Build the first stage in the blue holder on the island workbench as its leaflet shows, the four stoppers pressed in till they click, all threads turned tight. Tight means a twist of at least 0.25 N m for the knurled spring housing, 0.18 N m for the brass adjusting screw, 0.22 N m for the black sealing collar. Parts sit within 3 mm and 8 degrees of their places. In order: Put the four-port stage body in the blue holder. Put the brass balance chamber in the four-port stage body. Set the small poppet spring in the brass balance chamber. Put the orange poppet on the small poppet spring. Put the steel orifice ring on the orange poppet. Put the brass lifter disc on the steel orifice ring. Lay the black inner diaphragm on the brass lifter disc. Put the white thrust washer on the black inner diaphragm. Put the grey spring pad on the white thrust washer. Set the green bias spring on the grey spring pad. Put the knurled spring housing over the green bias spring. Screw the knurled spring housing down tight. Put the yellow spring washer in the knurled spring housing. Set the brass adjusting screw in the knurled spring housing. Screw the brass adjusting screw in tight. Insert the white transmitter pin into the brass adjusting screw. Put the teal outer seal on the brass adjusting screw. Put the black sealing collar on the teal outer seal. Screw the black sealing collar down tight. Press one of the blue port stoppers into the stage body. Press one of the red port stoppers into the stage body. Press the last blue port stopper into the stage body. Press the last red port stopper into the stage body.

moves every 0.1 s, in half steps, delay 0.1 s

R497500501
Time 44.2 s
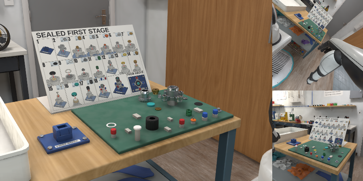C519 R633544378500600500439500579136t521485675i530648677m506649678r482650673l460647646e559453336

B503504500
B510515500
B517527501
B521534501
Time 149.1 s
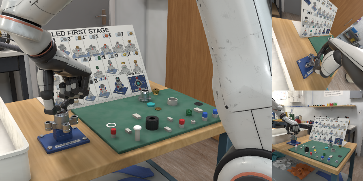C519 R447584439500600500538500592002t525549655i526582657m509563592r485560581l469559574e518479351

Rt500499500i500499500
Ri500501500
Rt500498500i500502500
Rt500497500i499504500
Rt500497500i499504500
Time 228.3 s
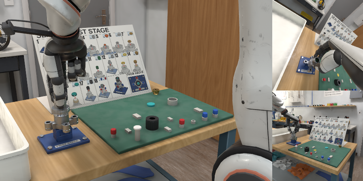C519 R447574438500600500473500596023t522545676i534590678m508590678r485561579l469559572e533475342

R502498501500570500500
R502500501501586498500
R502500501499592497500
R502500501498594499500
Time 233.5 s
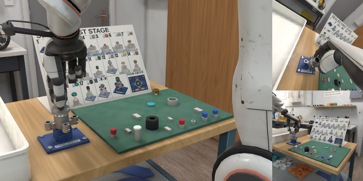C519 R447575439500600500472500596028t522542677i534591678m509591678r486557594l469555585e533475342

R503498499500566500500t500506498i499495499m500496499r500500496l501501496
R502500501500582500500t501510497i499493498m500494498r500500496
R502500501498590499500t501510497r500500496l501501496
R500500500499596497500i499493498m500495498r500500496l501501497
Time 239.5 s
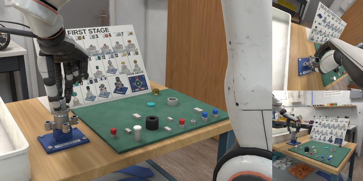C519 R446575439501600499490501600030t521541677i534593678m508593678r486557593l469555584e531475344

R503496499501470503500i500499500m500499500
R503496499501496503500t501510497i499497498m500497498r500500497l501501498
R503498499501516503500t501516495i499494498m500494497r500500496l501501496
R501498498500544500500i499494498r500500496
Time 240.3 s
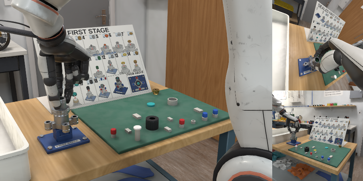C519 R446575438499600500526500597023t521545676i534590677m509589677r486557587l470557578e521477349

R502498501497594498500t502517495i499493498r500501496l500501497
R502498501497598498500t502515496m500493498r500501496l500501497
R502498501497600498500t502513496i498494498m500494498r499501496l500501497
R502498501497598498500t502512497i498495499r499501497
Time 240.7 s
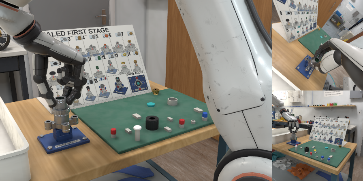C519 R446575439499600501577501563023t521545676i534589677m509590677r486558583l470558575e508483357

R502498501497590498500t502510498i499496499m500496499
R503500499498554499500t501504499i500498499m500498499r500500501
R504500501497510501500t500500499i501500500m500501500r501500502l500500501
R506498499497460501500t500499500i500501500
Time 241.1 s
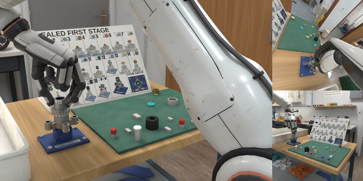C519 R446575439500600501600500507024t520544676i534590677m509590677r486559580l469559573e496495369

R504498501498424499500i500503500m500503500
R502496497500408500500t500499500i500503500m500503500
R502498497502404501500t500497499i500505500m500504500r500499501l501499501
R502498497502406501500t500496499m500503500r500498504l500500503
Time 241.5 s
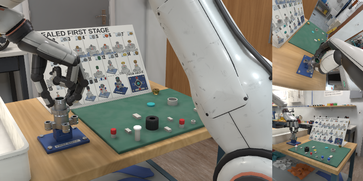C519 R446575439500600499586500551030t521541677i534592677m509592677r487559582l469559574e504487360

R502498497502406501500t500496500m500503500r500497505l501498506
R502496497502406501500m500502501r499499507l500499505
R505496496502408501500t501501501i500500501m500499501r499501508l501497507
R505496496501412503500t501505501i500497501m500496501
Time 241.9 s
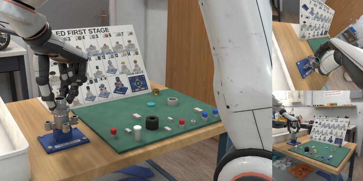C519 R446575439501600499532500595038t521536676i534596677m509596677r487556588l469557579e520478349

R504496498502420504500i500496500m500495500
R503496499502442504500t500505500i500494500m500495500r500500501
R503496499502468504500t500507498i499496499m500496498r500500499
R503498499501494503500t501515496i499493498m500493497r500500496l500501497
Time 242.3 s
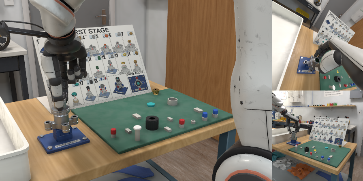C519 R446575438501600500476501597029t522541677i534592678m509591678r486557594l470555584e532475343

R503498499501514503500t501513496l501501496
R501498498500540500500t501514496i499493498m499493497r500500496
R501498498500566500500r500500496l501501496
R502498501500584500500r500500496
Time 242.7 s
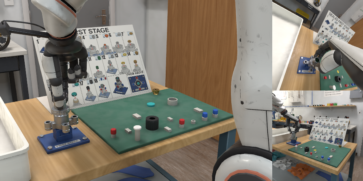C519 R446575438500600500492500600023t521545676i534590677m509590677r486557589l470556580e529475345

R502498501500590500500m500493498r500501496l500501497
R502498501498596499500r500501496l500501497
R502498501498596496500
R502498501498596496500t501512497m500494498r499501496l500501497
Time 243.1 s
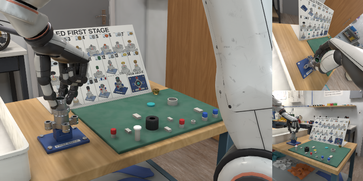C519 R446575439498600501557500582023t521545676i534589677m509589677r486558584l470558576e513481354

R502498501497598498500
R502498501497596501500t501511497i499495499m500495498r500501497l500501498
R503498499497594501500t501509498i499496499m500496499r500501499
R503500499497560498500t501504499i500498499m500498499
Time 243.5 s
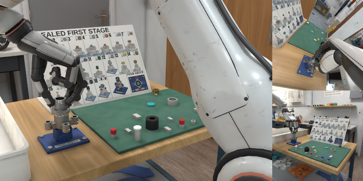C519 R446575439499600501595500532024t521544676i534589678m509589677r486558581l469559573e500489363

R503500499497514498500t501500500i500501500m500501500r500500501l500499501
R504498498497464501500t501499500i500502500
R504498498499426502500t500499500i500503500m500502500
R504498498500410500500t499499500i500503500m500503500
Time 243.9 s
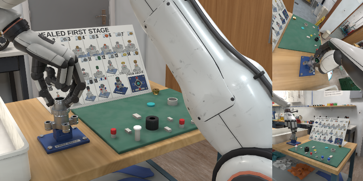C519 R446575439500600500597500525027t522542677i534591678m509590678r486559581l469558574e500490364

R503498499500404500500t499496499i500504500m500505500r500499501l501500501
R501496498502406501500t500495499r500499506l501500502
R502496497502406501500t500496500i500502500m500503500r500499505l502496505
R503496495502406501500l501498507
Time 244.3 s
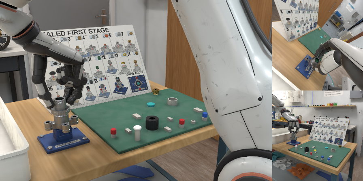C519 R446575439501600499565500576035t521538676i534594677m509595678r486558583l469558575e511482355

R504498498503408502500t500501501i500500501m500499501r500500508l500498508
R504498498502410504500t500505500i500497500m500496500
R504496498501416503500i500496500m500495500
R503494499502440504500t500505500i500495500m500495500
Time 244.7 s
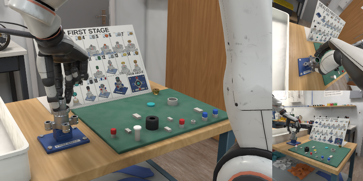C519 R446576438501600499501501600035t521538677i534595678m509595678r486557593l469555584e528476346

R503496499502468504500t501500500i500499500m501500500
R503498499501486503500t501506499i499498500m500497499r500500499l501501499
Rt501514496i499495498m500493497r500500496l501501497
Rt502519494i499492497m499490496l501501496
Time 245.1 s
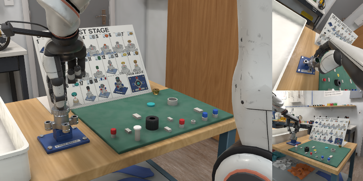C519 R446575438501600500470500595028t522542676i533591678m509591678r486557594l470555584e533475343

Rr500500496l501501496
Rt501517495i499492498r499500496l501501496
R502496501502506501500t501518495m500490497r499500496
R502496501502516501500i499491498r500501496l500501497
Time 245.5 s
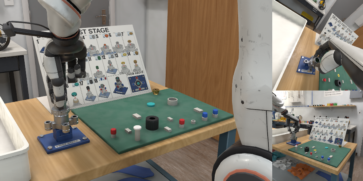C519 R446575438500600500470500595023t522545675i533589677m509590677r486557588l470557579e533475343

R503498499500540500500i499492498r500501496l500501497
R502498501498566499500
R502498501498584499500t501516496i498493498m499492497r500501496l500501497
R502498501500592500500t501514496i499494498l500501497
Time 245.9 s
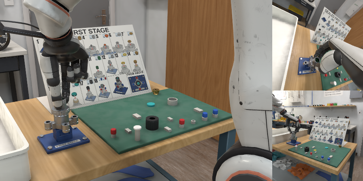C519 R446575439499600500499500600023t522545676i534589677m509590678r486558584l470558575e529475345

R502498501498594499500t501513496i499495498m500493497
R502498501498596499500t501512497i499495499m500494498r499502498
R502500501497598498500t501511497i499496499
R503500499497596498500r499502499
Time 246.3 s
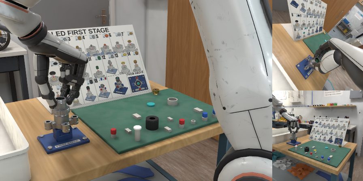C519 R446575439498600501564501577024t521544676i534589677m509589678r486559580l469559573e513481354

R503500499497596498500t501510498m500495498
R503500499497594498500t501509498i499497499m500496498
R503500499496558499500t500504499i500499500m500498499
R503500499497514501500t500500499i500501500m500501500r500499500
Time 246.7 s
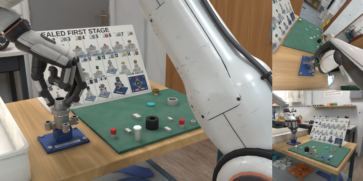C519 R446575439500600502599500516024t521544676i533589677m509590678r485561580l469559572e497493367

R504498498498464499500t500499500
R504498498498428499500t500499500i500502500m500502500
R504498498500410500500t500499500i500503500m500503500
R504498498502406501500t500497500i500505500m500505500
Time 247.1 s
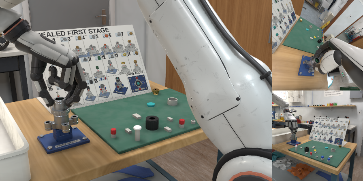C519 R446575439500600500594500534028t521541676i533590678m509591678r486560580l469559572e500490364

R502496497502404501500t500497499i500503500
R502496497502406501500m500502500
R502496497502406501500t500499500i500501500m500501500r500498503l500499502
R504498498502408501500i500500501m500498500r500497514l501496512
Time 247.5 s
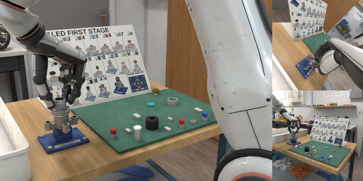C519 R446575439501600500550500587035t521538676i533594678m509596678r486560580l469559572e516479352

R505496496501410503500t500503501i500497500m500495500r501498513
R505496496502420504500i500496500r500500509
R503496499502440504500t500504501i500495500m500496500
R503496499502466504500t500504500
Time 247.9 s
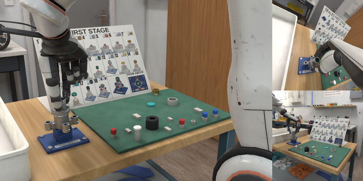C519 R446575438501600500480501598030t521540677i533592678m509591678r486557593l470555584e532475343

R503498499501492503500t501504499i500499499m500498499r500500499
R503498499501512503500t501508497i499497498m500496498r500500496l501501497
R501498498499540502500l501501496
R501498498500566500500t501510497i499495499m500494498r500500496
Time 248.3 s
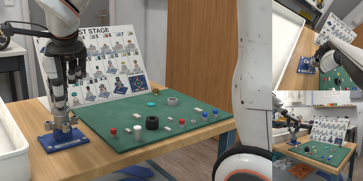C519 R446575439500600500475500597026t522543676i533590677m509590678r486557592l470555584e532475343

R500498500500584500500t502516496i499491498m500491497r500500496l501501496
R502498501500592500500t502520494i499489497m499489496r500500496
R502498501499594497500m499488496r500501496l501501497
R502498501498596496500t502519494m500490496r500501496l500501497
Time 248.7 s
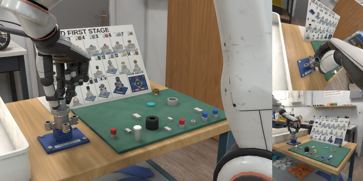C519 R446575438498600500533500595023t521545676i534589677m509589677r486557587l470557578e522477348

R500498500497598498500t502517496i498492498m500491497r500501496l500501497
R502498501498596499500t501515496m500492497r499501496l500501497
R503498502498598499500t501514496i499493498m500493497l500501497
R504500501496596499500t501511497i499495499m500494498
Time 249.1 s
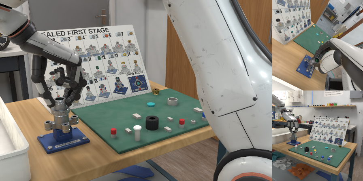C519 R446575439499600501587500550023t521544676i533589677m509588678r486558582l470558575e504486360

R503500499496562499500t501505499i500498499m500498499r501500500l500500501
R503500499497516501500t501500500i500501500m499500500r501500502
R504498498498464499500t501499500i500502500m500501500
R503498499498426499500t500499500i500502500m500502500
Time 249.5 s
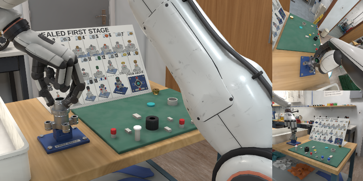C519 R446575439499600501600500508025t521543676i534589677m509589678r487558582l469559574e496494369

R503498499500408500500t499499500i500503500m500503500
R503498499502406501500t499496500i500504500m500505500l501499501
R502496497502404501500t500495500i500504500m500505500r500498504l500499502
R502496497502406501500t500496500r500497505l501498507
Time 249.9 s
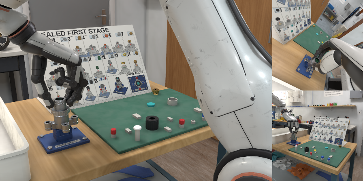C519 R446576439500600499577500564031t521540676i534593678m508592678r487558583l469558575e507484358

R502496497503408502500i500502500r499499508
R504496498503410502500t500503500i500500501m500499500r499501508l501498507
R504496498502412504500t500506500i500497500m500495500l500499504
R504496498501418503500t500505500i500496500
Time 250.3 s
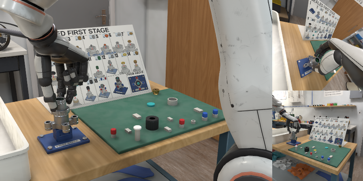C519 R446576439501600499509500600036t521538676i534595678m509595678r486557593l470556583e528476345

R504496498502442504500t500504500i500495500m500495500
R503496499502466504500i500499500m500499500
R503496499501492503500t501510498i499496499m500496498r500500497l501501498
R502496501501512503500t501516495i499493498m500493497r500500496l501501496
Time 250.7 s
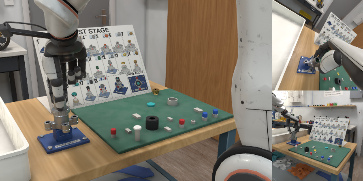C519 R446576438500600500472500596027t521543677i534591678m509591678r486557594l470555585e533475343

R500498500502540501500t501514496i499494498r500500496
R500498500500566500500t501513496i499493498m500492497r500500496l501501496
R500498500500584500500t502515496i499493498m500491497r500500496l501501497
R502496501498592499500r500500496l501501497
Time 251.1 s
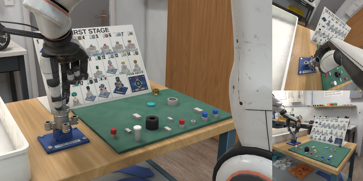C519 R446576438499600500499500600024t521545676i534590677m509590677r486557589l470557580e529475345

R502496501498594499500t502514496r500501496l500501497
R502498501498596499500m499492497r500501496l500500497
R502498501499598497500t501512497i499494499m499493498r500501496l500501497
R502498501497600498500i499495499m500494498r499501496l500501497
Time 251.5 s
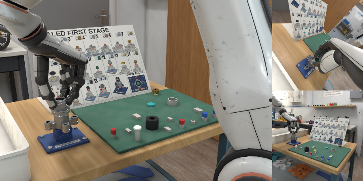C519 R446575438498600501563501578023t522545676i534589677m509590677r486558584l470558576e513481353

R502498501497598498500t501511497
R504498501496594499500t501509498i499496499m500496498r500501498
R503498499497560501500t500504499i500499499m500498499r500500501
R503498499497514501500t500500499i500501500m499500500l500500501
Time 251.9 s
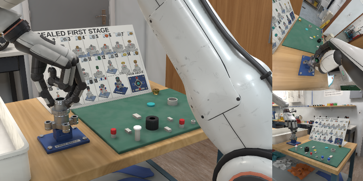C519 R446575439500600501599500515024t522544676i534589678m509590678r486559580l469559573e497493367

R504498498498466499500t500499500m500501500
R503498499498426499500t500499500i500502500m500502500r500500501
R504496498500408500500t500499500i500503500m500503500
R504496498502404501500t500496500i500505500m500505500l501499501
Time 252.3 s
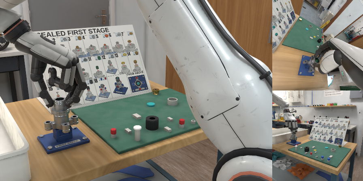C519 R446576439500600500594500533028t522542676i534591678m509591678r486558582l469559574e500490364

R502498497502406501500t500495500r500499503l501497504
R501498498502406501500m500503500l500499503
R502496497503406502500r500499508l501497505
R504496498503408502500t500502500i500499500m500499500r500500509l501499508
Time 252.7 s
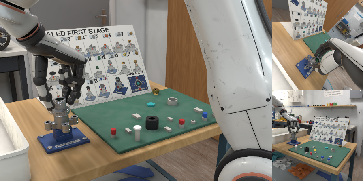C519 R446576439501600499550501587037t521537676i534596678m509596678r486557585l469557577e516480352

R504496498503410502500t500505500i500496500m500495500
R504496498501418503500
R504496498502440504500t500504500i500496500m500495500
R504496501502468504500t500501500i499500500m500499500
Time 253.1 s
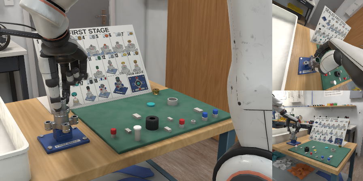C519 R446576438501600499485501599030t522541676i534593678m509592678r486557594l470556585e530475344

R503496499501486503500t501509498i499496499m500496498r500500498l500500498
Rt501519494i498492497m500491496r500500496l501500496
Rt501520494i499491497m500490496r500500496
Rt501513496i499493498m500492497r500500496l501501496
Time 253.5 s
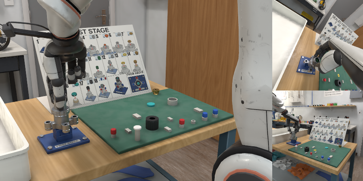C519 R446576438500600500470500595024t522545676i533590677m509591677r486557592l470556583e533475343

Rr500500496l501501496
R500496500500506500500i499494499r500500496
R502496501500516500500r499501496l500501497
R502498501500540500500t501514496r499501496l500501497
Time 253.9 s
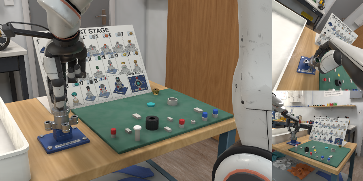C519 R446576438500600500472500596024t522545676i533589677m509590677r486557586l471557578e533475343

R500498500500566500500t501516496i499493498m500491497r500501496l500501497
R500498500500582500500t502517495r500501496l500501497
R502498501500590500500t502518495i499492498m500490497l500501497
R502498501498594499500t502517495r499502498
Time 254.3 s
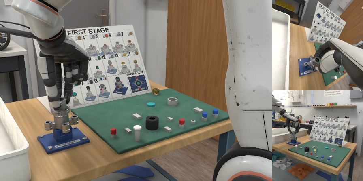C519 R446576438499600500516500599023t521545676i534589677m509590677r486558582l470558574e525476346

R502498501497598498500t502516496i499493498m499491497l500501499
R502498501497598498500t502514496i499494498m499492497r499502499
R503498499497596498500t502512497i499495499m499493497r500502499
R503498499497596498500t502511497i499496499m500494498
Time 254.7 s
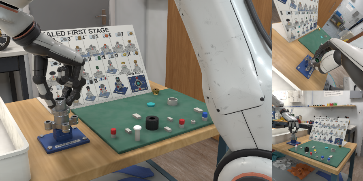C519 R446575439499600501582500557023t521545676i534589677m508590678r485560580l469560572e504486360

R503498499497596498500t501509498i499497499m500495498
R503500499497560501500t500504499i500498499m500498499r499500500
R503500499497514501500t499500500i500500499m500501500r500499500
R504498498498464499500t500499500i500501500
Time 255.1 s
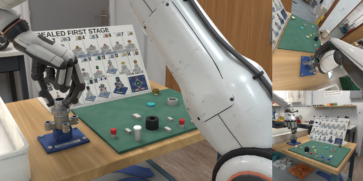C519 R446576439500600501600500507024t521544676i534589677m508590678r486561579l469560572e496495369

R504498498498426499500t500499500i500502500m500502500
R504498498500410500500t500498500i500503501m500502500
R504498498502406501500t500496500i500505500m500505500r500500501l500500501
R502498497502404501500t500495500r500497504l500499502
